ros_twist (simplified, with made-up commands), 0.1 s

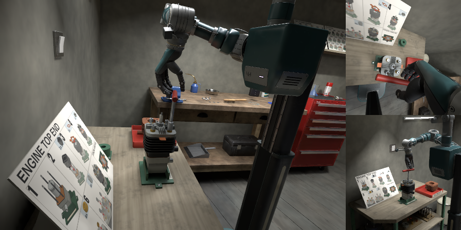R 397 -2 1142, -50 10 -86, 71 -53 -47, 39, tips 15 20 125, 21 73 125, 4 74 125, -13 74 122, -28 76 109. Base. Camera 573 645 1265, -25 -92 -30, -97 23 12

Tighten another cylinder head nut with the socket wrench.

twist: {linear: {x: 0.044, y: 0.053, z: -0.062}, angular: {x: -0.03, y: -1.28, z: 0.84}}
gripper: {position: 0.038}
thumb: {thumb_x: 0.000, thumb_y: 0.000, thumb_z: 0.000}
index: {index_x: 0.000, index_y: 0.000, index_z: 0.000}
middle: {middle_x: 0.000, middle_y: 0.000, middle_z: 0.000}
ring: {ring_x: 0.000, ring_y: 0.000, ring_z: 0.000}
little: {little_x: 0.000, little_y: 0.000, little_z: 0.000}
cmd_vel: {linear: {x: 0.000, y: 0.000}, angular: {z: 0.00}}
